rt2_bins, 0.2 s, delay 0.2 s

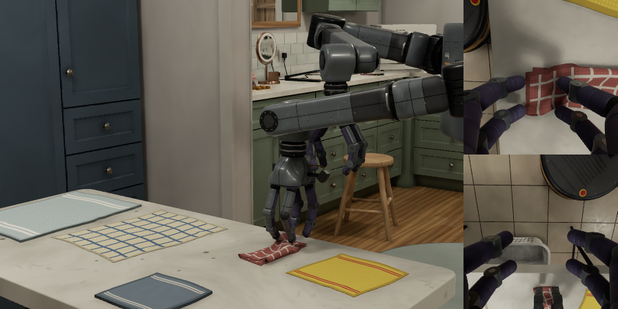R 450 40 889, 0 0 -100, -73 68 0, 70, tips 22 -45 176, 22 45 176, -22 45 176, -22 -44 176. L 591 210 772, 3 3 -100, 68 73 4, 40, tips 22 30 176, 22 -30 176, -22 -30 176, -22 30 176. Camera 859 1750 1256, -8 -98 -19, -100 9 -1

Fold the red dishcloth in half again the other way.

0 128 128 128 128 128 128 136 128 128 128 128 128 128 128 128 128 128 128 128 128 128 124 128 128 128 186 128 128 128 128 128 128 128 128 128 128 128 128
